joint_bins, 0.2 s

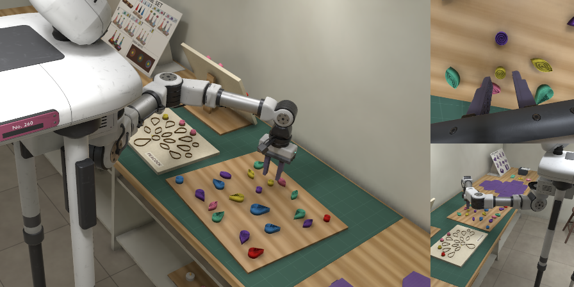R joints -31 90 90 88 90 90 102, 792 -125 854, 0 0 -100, -36 93 0, 33. Torso joints 600. Base. Camera -296 -977 1843, 58 60 -55, 77 -63 11

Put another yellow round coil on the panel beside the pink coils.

129 127 129 128 128 127 128 76 128 128 128 128
